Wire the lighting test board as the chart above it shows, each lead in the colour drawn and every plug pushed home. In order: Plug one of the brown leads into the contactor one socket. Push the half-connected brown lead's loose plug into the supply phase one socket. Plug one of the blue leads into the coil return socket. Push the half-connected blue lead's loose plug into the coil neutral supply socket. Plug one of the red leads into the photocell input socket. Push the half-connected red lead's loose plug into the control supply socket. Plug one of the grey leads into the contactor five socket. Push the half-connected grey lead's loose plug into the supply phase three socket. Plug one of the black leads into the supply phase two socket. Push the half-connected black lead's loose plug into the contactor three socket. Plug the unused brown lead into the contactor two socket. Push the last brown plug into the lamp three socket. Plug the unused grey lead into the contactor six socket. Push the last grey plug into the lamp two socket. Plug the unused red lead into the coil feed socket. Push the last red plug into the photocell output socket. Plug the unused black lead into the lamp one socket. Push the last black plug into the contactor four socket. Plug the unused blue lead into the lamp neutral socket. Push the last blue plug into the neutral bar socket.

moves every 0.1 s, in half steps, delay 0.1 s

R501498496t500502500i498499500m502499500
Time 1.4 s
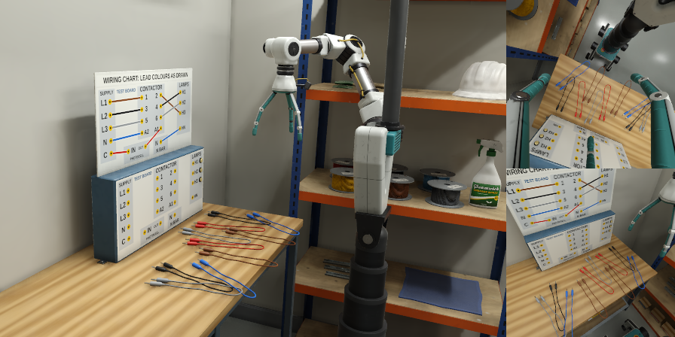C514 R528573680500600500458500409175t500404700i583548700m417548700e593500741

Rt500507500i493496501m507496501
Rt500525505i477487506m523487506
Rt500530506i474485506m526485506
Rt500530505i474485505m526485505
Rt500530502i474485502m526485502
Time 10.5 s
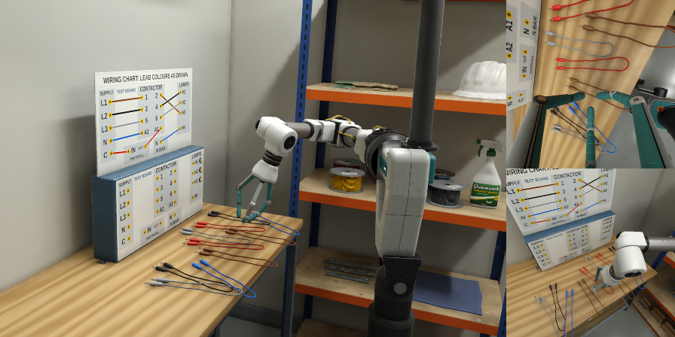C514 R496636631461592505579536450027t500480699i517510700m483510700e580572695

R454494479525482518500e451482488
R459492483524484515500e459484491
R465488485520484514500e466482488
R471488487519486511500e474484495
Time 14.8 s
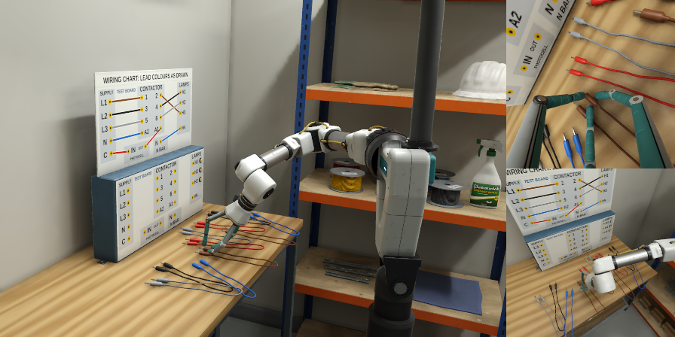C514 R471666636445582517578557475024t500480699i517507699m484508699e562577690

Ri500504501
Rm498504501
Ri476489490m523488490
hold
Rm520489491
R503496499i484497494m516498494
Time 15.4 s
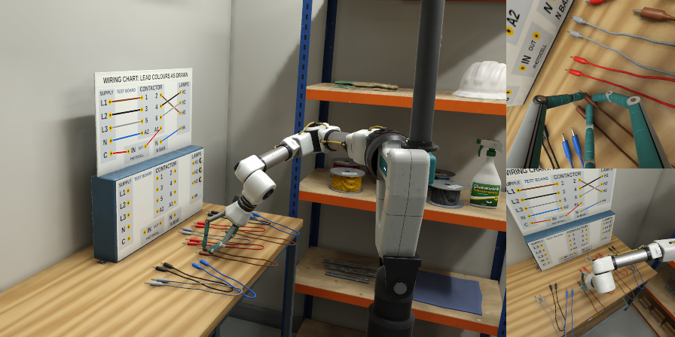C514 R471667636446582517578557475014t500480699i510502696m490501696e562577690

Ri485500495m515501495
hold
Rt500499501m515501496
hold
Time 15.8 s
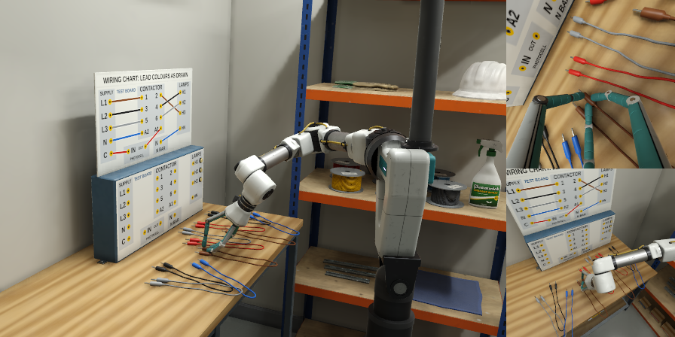C514 R471666636445582517578557475014t500480699i510502696m490501695e563577690

hold
hold
R500468500
R494436504
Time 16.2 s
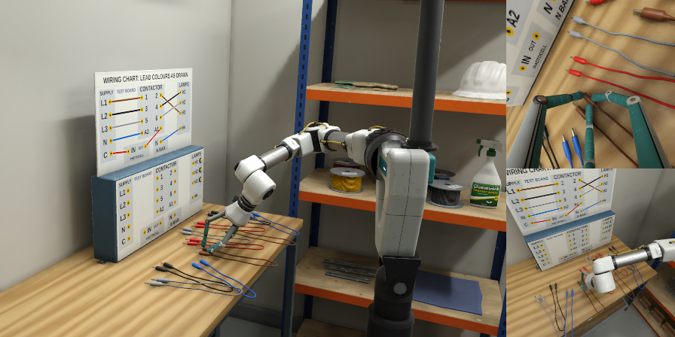C514 R471666636445582517578557475015t500478700i510502696m490503696e563577690

R478406513
R462392522e509462503
R444390531500502500500e503460503
R434390533
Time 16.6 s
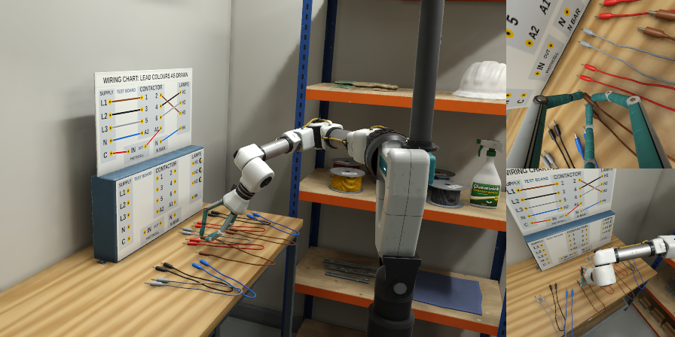C514 R468655638445582517578557475015t500478700i510502696m490503696e564573691

R429394536500504500500
R427394537
R427396537500504500500
R427394537
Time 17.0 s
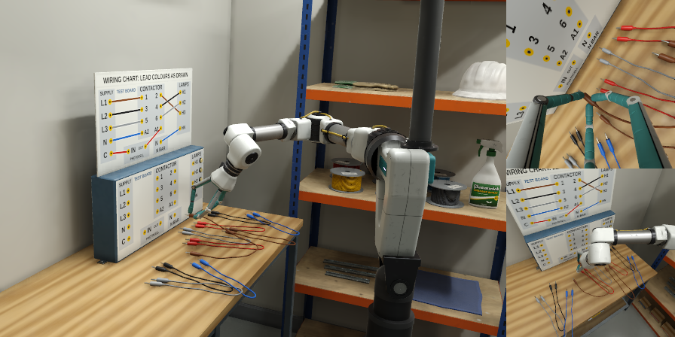C514 R455636645446582518578557474015t500478700i510502696m490503696e561566689

R427394537
R427398535501502503500e466468481
R433414533501504503500
R441436527
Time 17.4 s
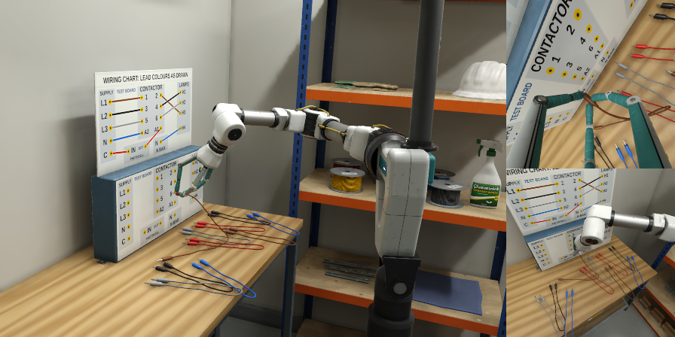C514 R443619652446582519578557473015t500478700i510502696m490503696e555561686

R457460518
R470478512
R481490506
R489496502
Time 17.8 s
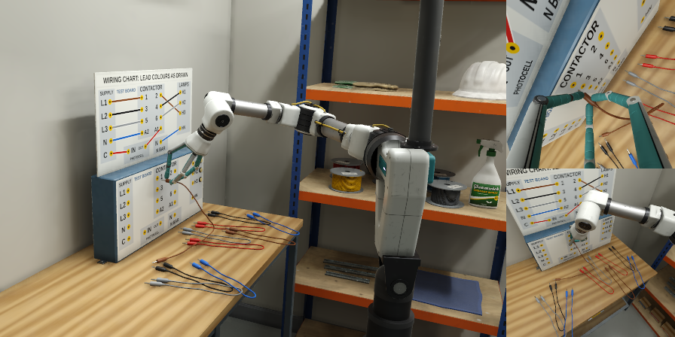C514 R435613655446582519577557472015t500478700i510502696m490503696e552560684

R494498500
hold
hold
hold
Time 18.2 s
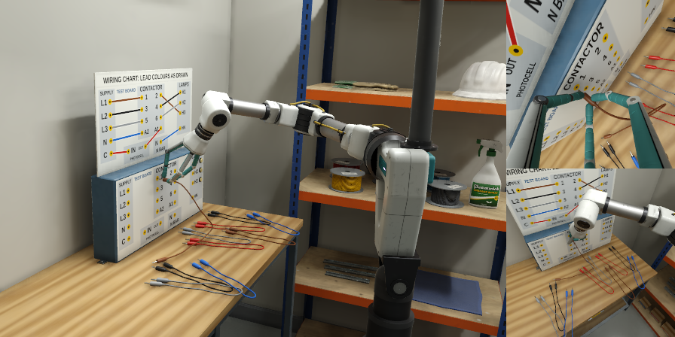C514 R434613656446582519577558472015t500478700i510502696m490503696e551560684

R495500502
R490500505501502498500
R485500505
R483498505
R484496503500500500500
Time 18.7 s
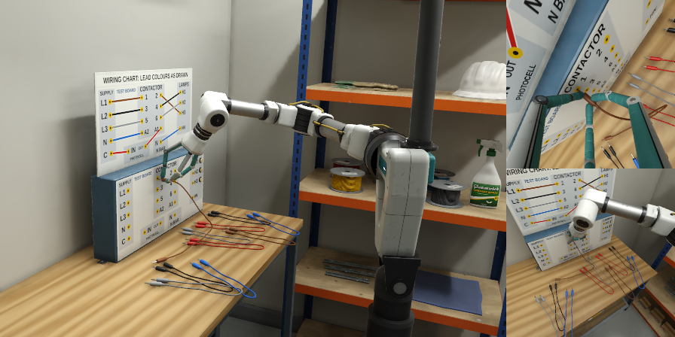C514 R432614657447582520577557472015t500478700i510502696m490503696e550560683

R485496505
R486496503
R485494505
R486496503
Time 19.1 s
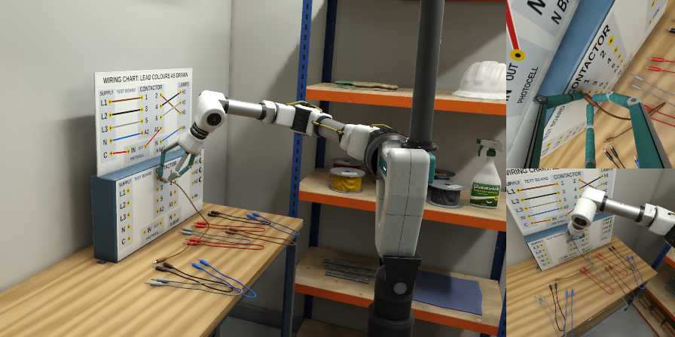C514 R430613658447582520577557471016t500479700i510505696m490505697e548560682

hold
hold
R496498501
hold
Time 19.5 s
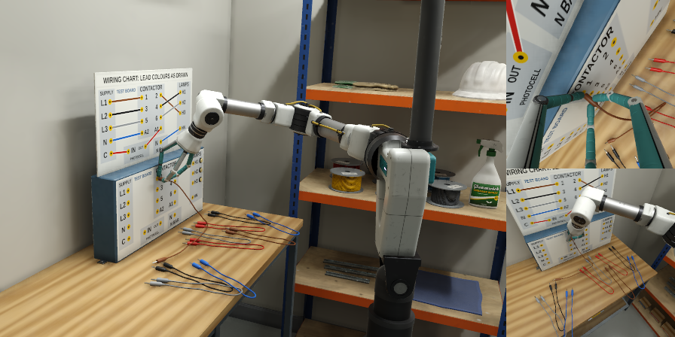C514 R429613658447582520577557471016t500478700i510505696m490506697e548560682

hold
R501500498i492497498m508498498
R503500497i500499500m500499500
R508502496t500499500i501500500m499500500
R510502495t500498500i501501500m499501500
R515504493t500497500i501502500m499502500
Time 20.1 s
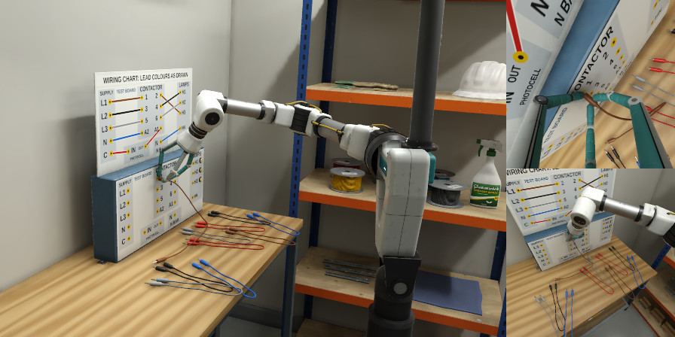C514 R429613658447582520577557471018t500478700i511505696m489506697e548560682

R521504490t500498500
R523504489500498500500
R522504491
R518502492
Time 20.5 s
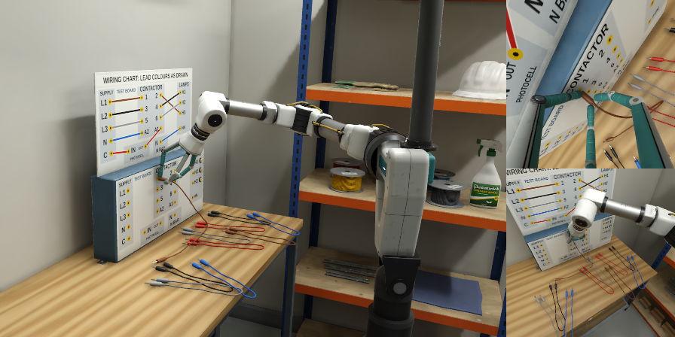C514 R431614657446582520577557472023t500474701i512507696m488507697e550560683

Rt500503500
Rt500504499
Rt500505499
Rt500506499
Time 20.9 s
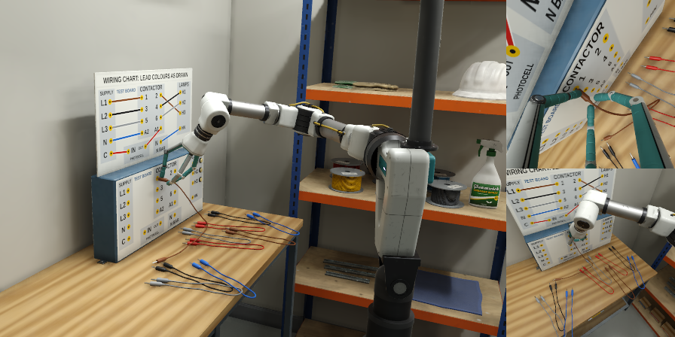C514 R433614657446582519577557472024t500473701i512507696m488508697e551561684

Rt500506499
Ri488493500m512493499
hold
hold
hold
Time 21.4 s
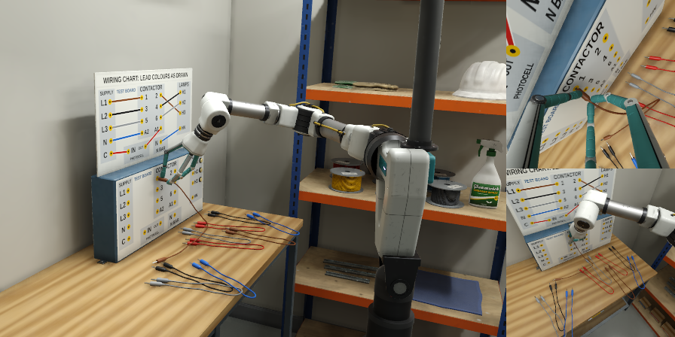C514 R434614656446582519577557472014t500474701i506503698m493504698e551561684

hold
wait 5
R494500500
R488500504
R483500505
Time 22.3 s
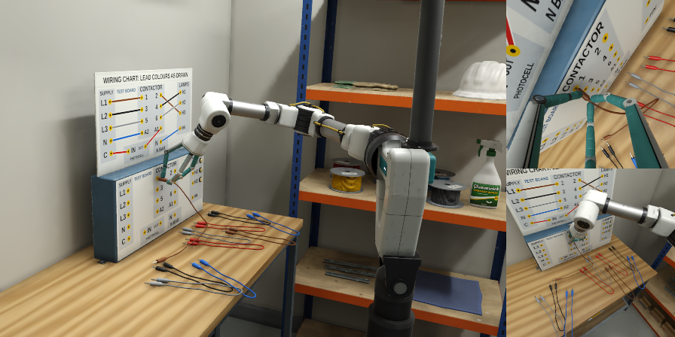C514 R433614656446582519577557472013t500476700i506503698m493504698e551561684

R478500507
R476500508i494496497
R476500508i490491495m508493497
R478500509i486485492m512487494
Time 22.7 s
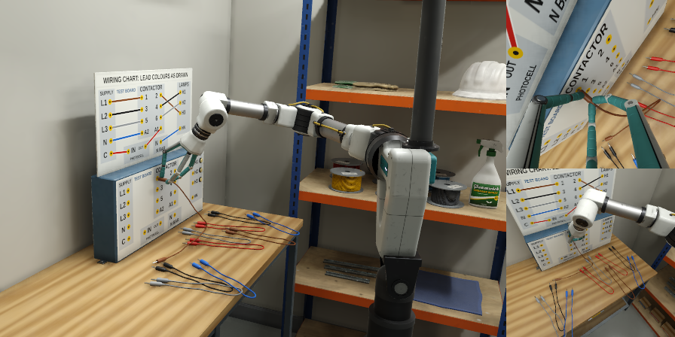C514 R432614657446582519577557472013t500479700i505507698m494507698e549561683

Ri483479489m517481491
Ri484477489m517479490
Ri485475488m517478488
R485500505i485475488m517477488
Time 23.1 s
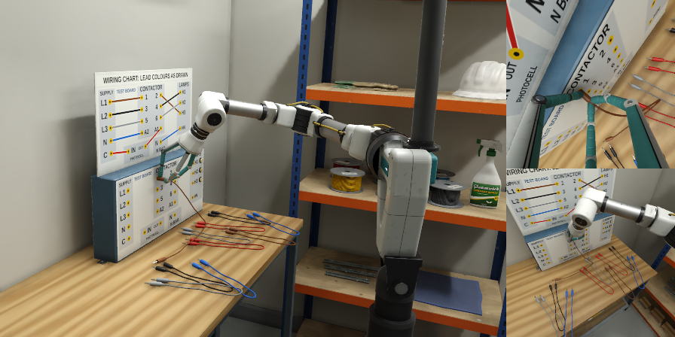C514 R431614657447583519578556472011t500476700i504503697m495503698e548561682

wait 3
R481500506
hold
R480500508i495498499m506498498
Ri491496499m509496497
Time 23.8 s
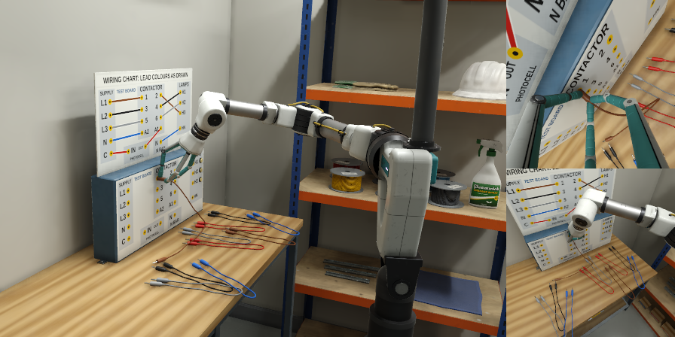C514 R431614657447582519578557472010t500475700i504502696m495502697e549561682

R480502508i488494498m513493496
Ri485488496m517486493
Ri485483493m516482492
Ri483478489m516478489
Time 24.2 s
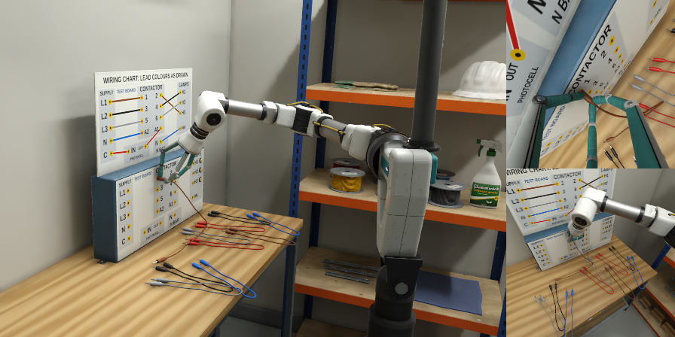C514 R430613657447582519578557472013t500479700i505507699m495507698e548561682

hold
hold
Ri492492495m507492497
Ri488489492m511489496
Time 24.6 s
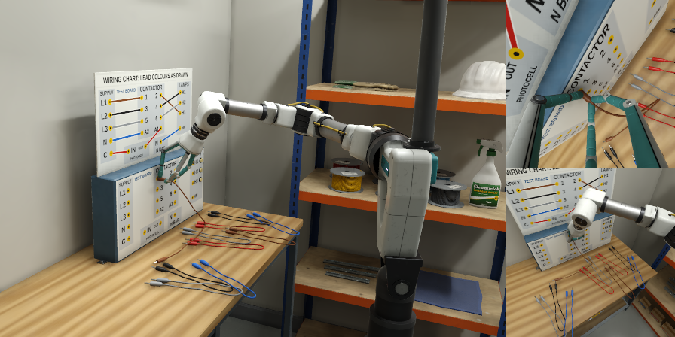C514 R431614657447582519578557472011t500476700i505504699m496504697e548561682

Ri486486491m514485494
R483506505i483481489m516481492
R483506506i483478488m516478489
Ri484477488m516476488
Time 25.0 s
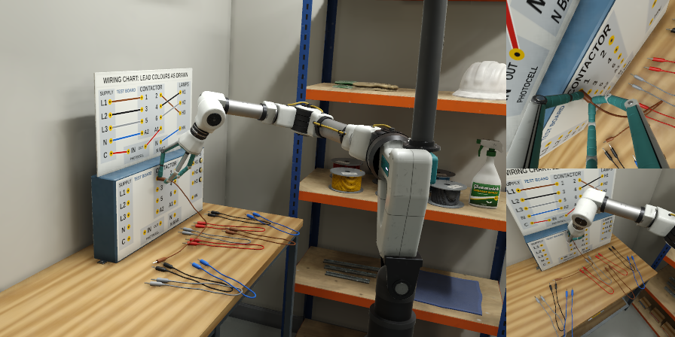C514 R430614657447582519577557472012t500477700i505506698m495506698e548561682

hold
hold
hold
hold
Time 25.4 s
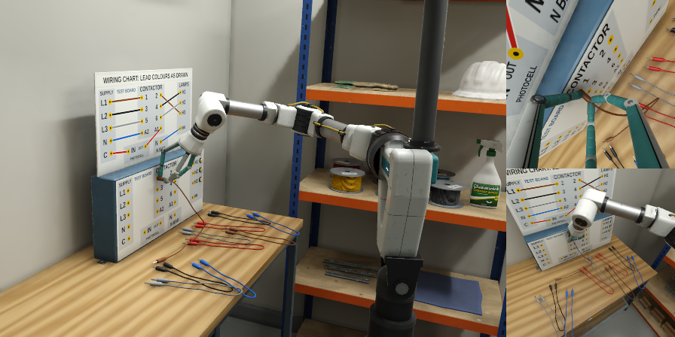C514 R431614657446582519577557472011t500476700i505504697m495504698e548561682

hold
hold
R478504507
R478506509
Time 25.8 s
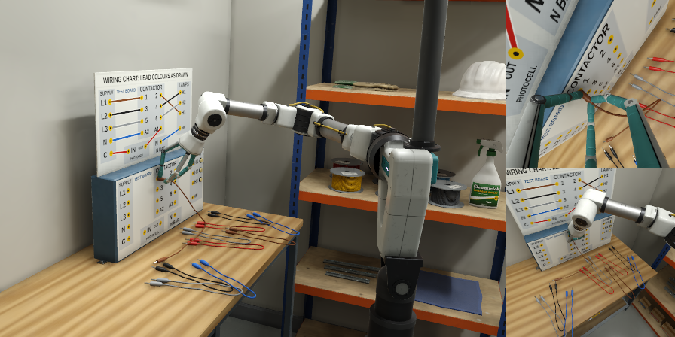C514 R431614657446582519577557472011t500476700i505504697m495504698e548561682

hold
Ri491494498m508494497
R476506508i487491496m511491495
Ri485488495m515487493
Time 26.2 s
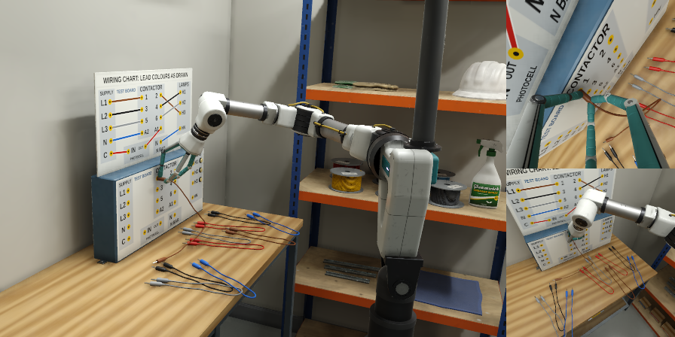C514 R431614657446582519577557472011t500476700i505504697m495504698e548561682

Ri484483493m516481491
Ri484479491m515477490
Ri484476488m514474488
hold
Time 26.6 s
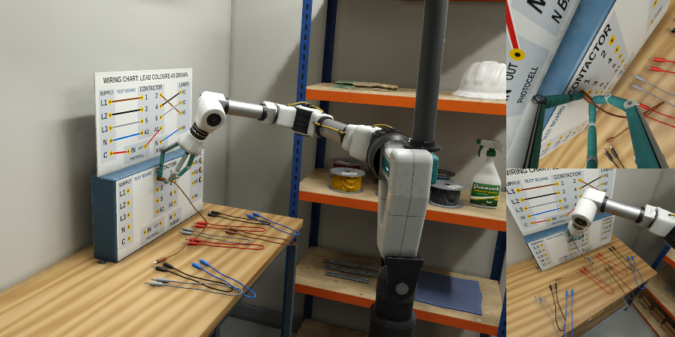C514 R430614657446582519577557472013t500477699i505506699m495506698e548561682

hold
hold
Ri490493495m509493497
Ri486490492m513490496
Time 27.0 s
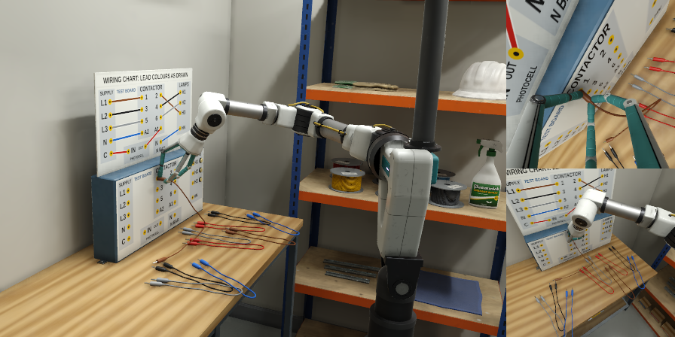C514 R431614657446582519577557472012t500476700i506504698m495504697e548561682

Ri482487490m515486495
R483508506i481481489m515481493
Ri483485491m514482492
R488508504t500501500i494493497m505492497
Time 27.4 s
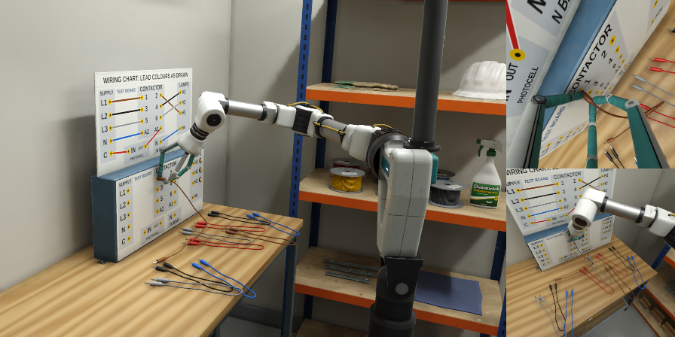C514 R430614658446582519577557472013t500477699i505507698m496507699e548561682

R490508503t500501500i500501500m500501500
R496508501t500499500i501501500m499501500
R503508499t500497500i501501500m499501499
R513502494t500497500i502500500m498500499
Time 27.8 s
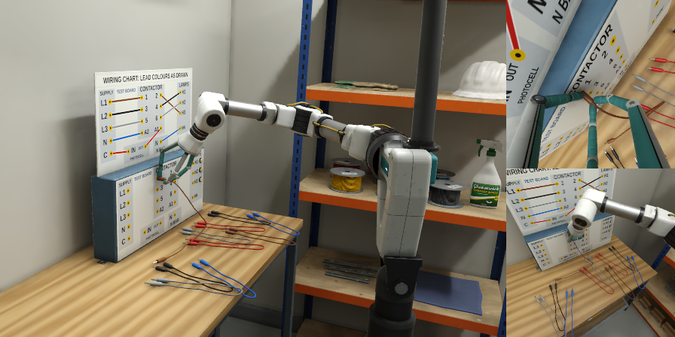C514 R429614658446582519577558472017t500477699i507509698m494509700e548561683

R521494490
R529476479501490498500t500500501
R539456463500476500500e532488516
R543450441500462500500m499500500e534490519
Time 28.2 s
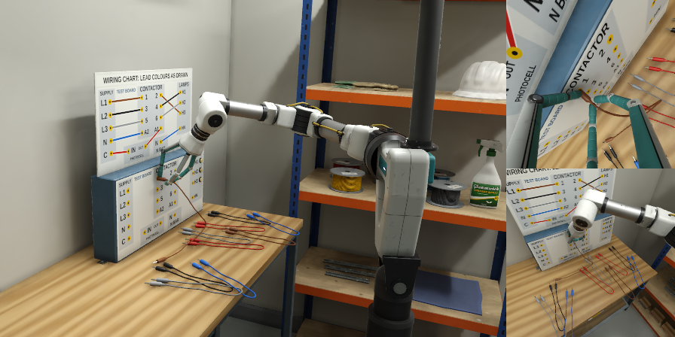C514 R432614657446582519577557473021t500474699i508509698m493509699e550561683

R539456427500454500500t500501500i506502500m493502501e531494515
R533486421500450500500t500503500i507501501m491502501e522506515
R524520422500450500500t500504500m492501501
R523550432498450499500t500504500m496500500
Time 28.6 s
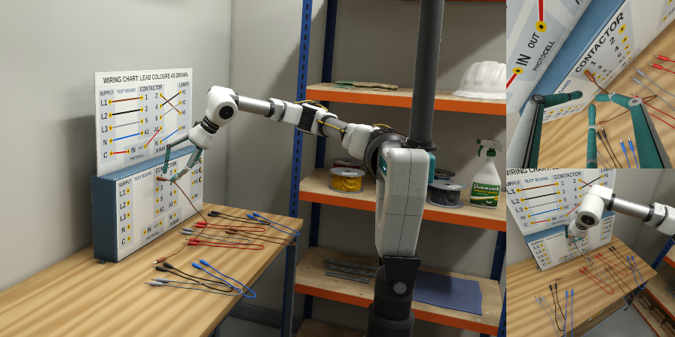C514 R437607646443582506581557491026t500475700i514511699m487510700e555559686

R520568439498450499500t500503500
R517578449500450500500
R515584452500450500500
R514588456500450500500
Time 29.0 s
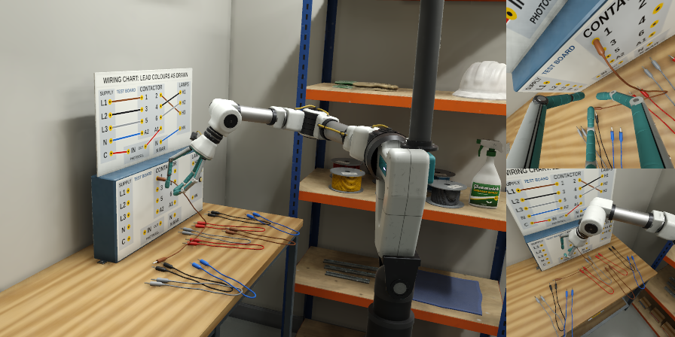C514 R441617635444582490581557514027t500480700i516510700m483510700e557564687

R511588459500448500500
R505590463500448500500
R500592466499450502500i501499500
R498592465497450501500e483544489
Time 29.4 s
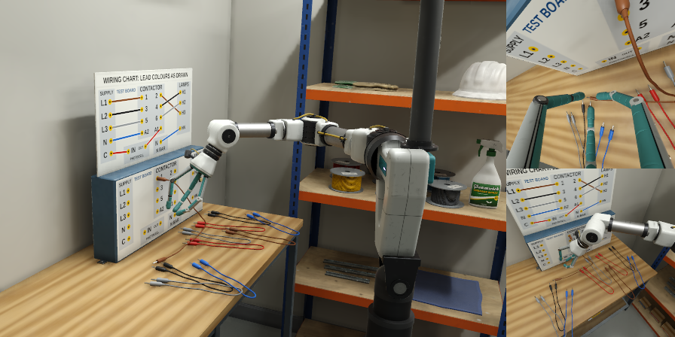C514 R443632628449583475574556537026t500480700i516510700m483510700e558571688

R495592466497450501500i501500500e473550481
R491586467500452500500
R487578465500458500500
R489558472499470502500
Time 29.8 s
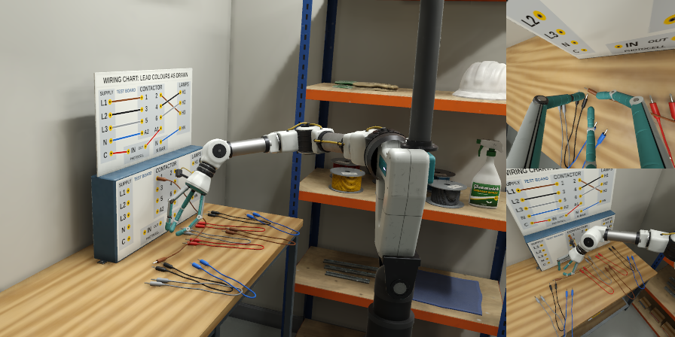C514 R442649621460582460559557557027t500480700i517510700m483510700e552581684

R494534481
hold
R501502496
R501500496502500501500
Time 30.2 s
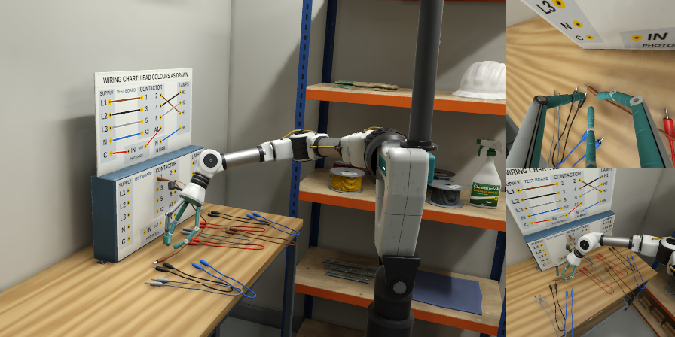C514 R441655618463582456553557562027t500480700i517510700m483510700e550584682

hold
hold
hold
R487512489
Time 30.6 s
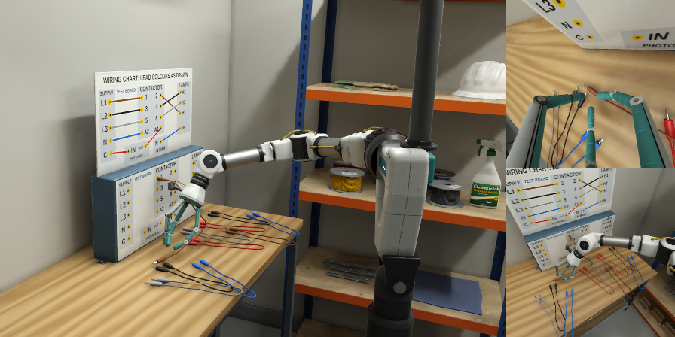C514 R441655618463582456553557563027t500480700i517510700m483510700e550584682

R473528480500498500500
R468542476
R474546478
R485542484
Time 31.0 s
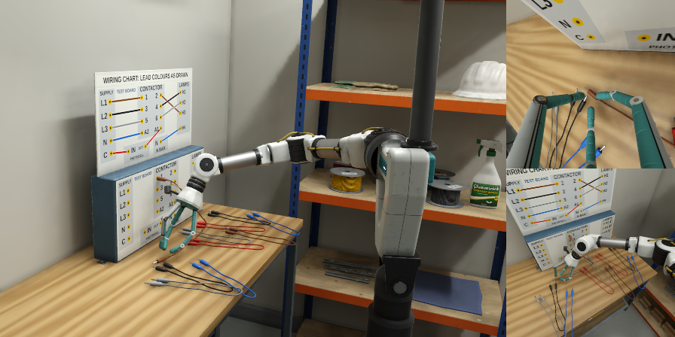C514 R437659616464582456553557563027t500480700i517510700m483510700e546586679

R495536492
R499524496
R501512498
hold
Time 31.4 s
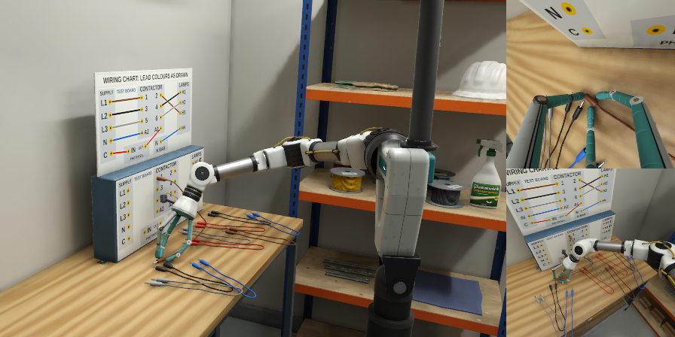C514 R435665614464582456552557563026t500480700i517509699m483509699e544589677

hold
R501504496i489495501m511495501
Ri477488491m523488491
Ri479489491m521489491
